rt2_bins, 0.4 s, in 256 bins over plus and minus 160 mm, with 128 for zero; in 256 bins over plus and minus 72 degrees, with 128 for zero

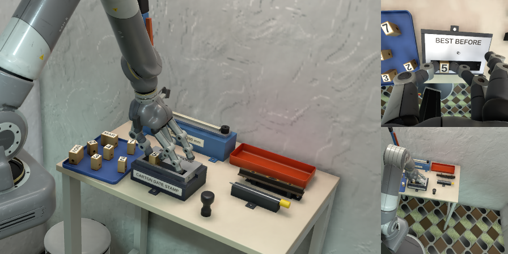R 566 126 97, 21 0 -98, 32 -94 7, 21, tips 0 -23 176, 30 95 176, 0 21 178, -30 95 176. Base. Camera -291 -956 903, 59 66 -46, 76 -64 7

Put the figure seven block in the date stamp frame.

0 131 145 145 131 122 112 204 128 126 128 128 142 120 128 130 128 128 142 120 128 128 128
